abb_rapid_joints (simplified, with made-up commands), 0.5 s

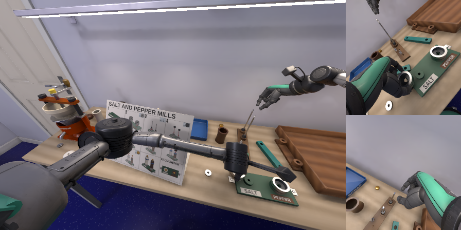R joints 103 47 -102 61 112 -49 9, 675 -284 196, -3 33 -94, 100 9 -1, 8, tips 15 30 124, 15 63 125, 7 43 74, -10 40 66, -22 39 60. L joints 75 9 -91 102 35 -72 83, 399 -173 54, -6 -17 -98, -95 33 1, 30, tips 14 -13 124, 15 -73 125, 6 -45 63, -10 -43 56, -22 -42 51. Torso joints 286. Base. Camera 123 19 505, 77 19 -61, 22 -98 -2
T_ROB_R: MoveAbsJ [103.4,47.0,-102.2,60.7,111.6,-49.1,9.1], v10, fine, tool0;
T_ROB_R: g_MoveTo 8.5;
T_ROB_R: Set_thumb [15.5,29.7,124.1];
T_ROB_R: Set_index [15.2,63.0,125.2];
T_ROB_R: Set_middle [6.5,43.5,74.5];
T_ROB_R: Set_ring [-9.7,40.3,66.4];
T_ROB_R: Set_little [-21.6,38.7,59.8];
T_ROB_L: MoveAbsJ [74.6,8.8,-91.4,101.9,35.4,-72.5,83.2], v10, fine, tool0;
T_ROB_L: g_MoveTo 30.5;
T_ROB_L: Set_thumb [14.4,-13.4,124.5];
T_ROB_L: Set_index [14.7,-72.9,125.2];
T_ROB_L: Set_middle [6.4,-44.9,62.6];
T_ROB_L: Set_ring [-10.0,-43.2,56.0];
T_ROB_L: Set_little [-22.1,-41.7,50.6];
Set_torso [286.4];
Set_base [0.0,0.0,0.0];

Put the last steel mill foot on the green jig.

T_ROB_R: MoveAbsJ [103.5,47.0,-102.2,60.8,111.5,-49.1,9.2], v10, fine, tool0;
T_ROB_R: g_MoveTo 8.4;
T_ROB_R: Set_thumb [15.4,29.9,124.0];
T_ROB_R: Set_index [15.3,63.3,124.7];
T_ROB_R: Set_middle [6.4,42.9,74.1];
T_ROB_R: Set_ring [-9.8,40.3,66.5];
T_ROB_R: Set_little [-21.3,38.8,60.2];
T_ROB_L: MoveAbsJ [73.7,1.5,-91.1,95.8,34.6,-73.7,83.7], v80, fine, tool0;
T_ROB_L: g_MoveTo 15.3;
T_ROB_L: Set_thumb [15.4,-26.9,123.0];
T_ROB_L: Set_index [16.4,-59.4,122.7];
T_ROB_L: Set_ring [-10.2,-43.0,55.8];
T_ROB_L: Set_little [-21.8,-41.7,50.5];
Set_base [0.0,0.1,0.0];
